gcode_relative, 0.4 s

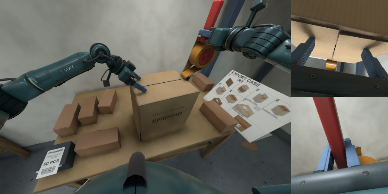R 583 -291 537, 98 21 0, 21 -98 -5, 22. L 510 -12 342, 16 -66 -73, 98 22 1, 94. Base. Head -4 41. Camera 113 -6 600, 75 -5 -66, -7 -100 0

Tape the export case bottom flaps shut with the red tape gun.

T1 G91 G1 X-0.6 Y2.6 Z-2.0 A-0.6 B-0.4 C0.0 S0.0
T2 G91 G1 X0.0 Y0.0 Z0.0 A0.0 B0.0 C0.0 S94.0
